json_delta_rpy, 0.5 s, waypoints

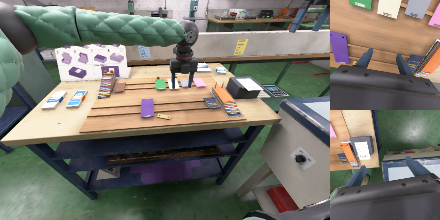R 599 -718 309, 0 0 -100, 0 -100 0, 110. L 646 -230 92, 0 0 -100, -14 -99 0, 66. Camera 142 -27 400, 74 -18 -65, -24 -97 0

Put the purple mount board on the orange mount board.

{"right": {"position": {"x": -0.3, "y": 0.2, "z": 0.3}, "rotation": {"roll": 0.0, "pitch": 0.1, "yaw": 0.0}}, "left": {"position": {"x": 1.9, "y": 145.8, "z": -13.2}, "rotation": {"roll": 0.3, "pitch": 0.2, "yaw": 0.0}}}
